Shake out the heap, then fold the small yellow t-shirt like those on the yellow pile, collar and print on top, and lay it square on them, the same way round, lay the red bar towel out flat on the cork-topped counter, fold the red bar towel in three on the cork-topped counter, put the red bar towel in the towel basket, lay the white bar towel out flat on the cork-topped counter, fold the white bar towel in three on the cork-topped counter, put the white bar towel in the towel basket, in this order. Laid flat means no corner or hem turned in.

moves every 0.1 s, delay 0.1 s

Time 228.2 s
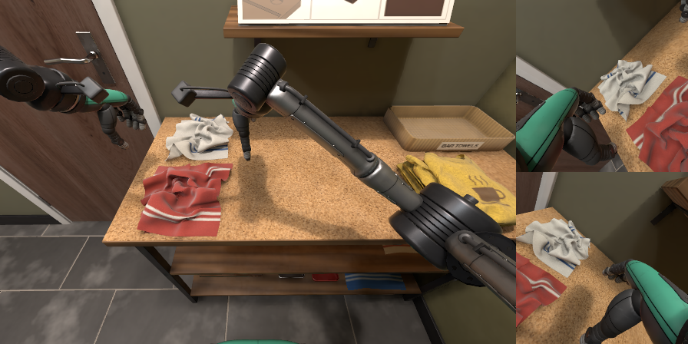C547 R492578350499599510486490599096t515488623i521605624m504607625r488607621l472604602e566572290 L428578351502600506479507402050t515486624i521421625m504421625r487420621l472418609e377541253 E500538

R492507507499499500500t500512501i500486501m500487500r500488500e499489506 L502507504499489500500t500495500i500505500m500505500r500505500l500505500
R490509509t500507500i500487500m500488500r500488500e495492504 L500510505499487500500t500498500i500501500m501500500r500504500
R488510509499499500500i500488500m500488500r500488500l500494503e491497502 L500512505499486500500t501487498i500506499m500503499
R488512508499499500500t500502498i500489500m500488500r500488500l501490503 L501512504499485500500t500499500i500501500m500501500r500501500
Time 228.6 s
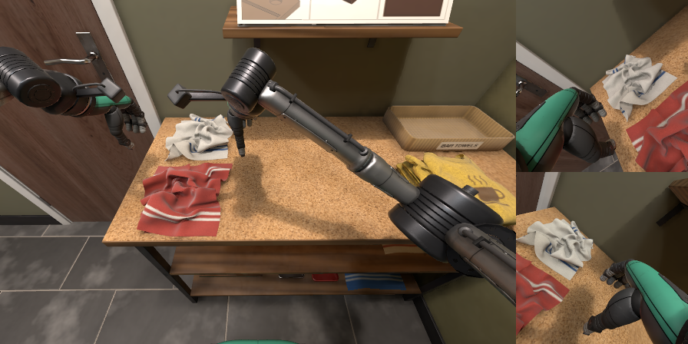C547 R488581353499600509485491598072t515504626i521590625m504592625r488592622l472597606e565569292 L428581353501600506494506400039t515480624i521426625m504426625r487426621l472424609e378542256 E500538

R490512508499499500500t500507499i500488500m500488500r500488500l501485503 L501512504499485500500t501489498i500506500m500504500
R491512508499499500500t500512500i500490500m500488500r500489500l500485501 L501512504499486501500t499505501i500499501m500500501
R491512507499499500500t500512500i500495500m500495500r500495500l500489500 L501512504499487501500
R490512506499499500500t500511500i500497500m500496500r500496500l500497500 L502512504500487500500
